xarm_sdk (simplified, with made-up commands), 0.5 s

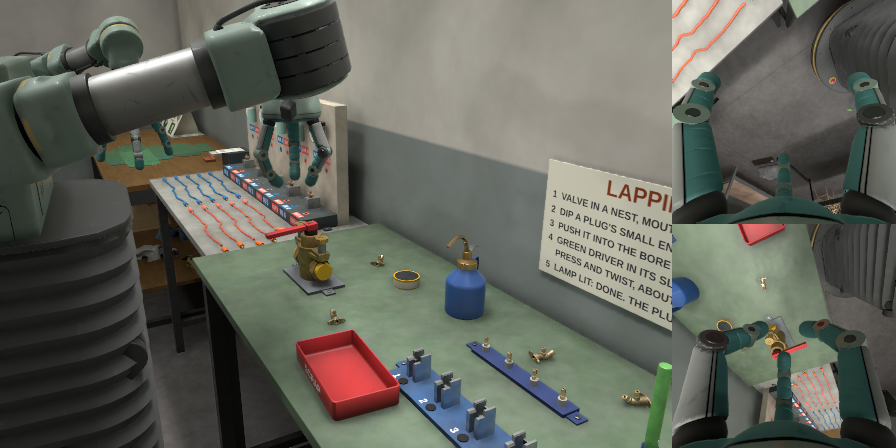R 464 -24 249, 0 0 -100, -64 77 0, 41, tips 0 -29 146, 25 14 146, -25 15 146. L 249 410 221, 0 0 -100, 0 -100 0, 142, tips 0 82 147, 71 -41 147, -71 -41 147. Base. Camera 198 -868 468, 35 88 -32, 93 -38 -3
right.set_servo_cartesian([464.1, -24.4, 248.7, -180.0, -0.4, -140.1])
right.set_gripper_position(246)
right.move_thumb(0.0, -28.8, 146.3)
right.move_index(24.6, 14.2, 146.3)
right.move_middle(-24.6, 14.5, 146.2)
left.set_servo_cartesian([249.0, 410.2, 220.6, 179.9, 0.2, 0.0])
left.set_gripper_position(850)
left.move_thumb(0.0, 82.0, 146.6)
left.move_index(71.1, -41.0, 146.5)
left.move_middle(-71.1, -41.0, 146.5)
base.move(0.0, 0.0, 0.0)

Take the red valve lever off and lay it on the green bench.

right.set_servo_cartesian([463.7, -24.7, 249.4, -180.0, -0.3, -140.1])
right.move_thumb(0.0, -28.6, 146.0)
right.move_index(24.9, 14.4, 146.4)
right.move_middle(-24.9, 14.8, 146.3)
left.set_servo_cartesian([248.0, 410.5, 220.8, 179.9, 0.1, 0.0])
base.move(36.4, 80.8, 3.4)
